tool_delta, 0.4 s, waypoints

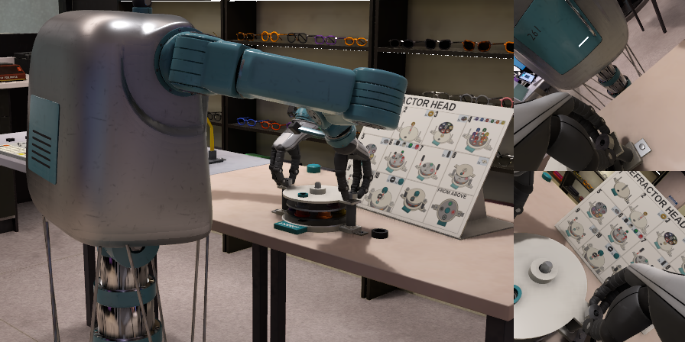R 202 394 1634, -1 100 -1, 71 1 71, 18, tips 16 31 124, 23 64 125, 6 63 124. L 69 395 1773, 0 100 -1, 66 1 75, 18, tips 15 -29 124, 24 -63 125, 6 -63 125. Base. Camera 1340, 0 21 98, 100 0 0

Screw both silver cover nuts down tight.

R499501499499501565487t500500500i500500500m500500500 L500500499500501565498t500500500i500500500m500500500 B500500500
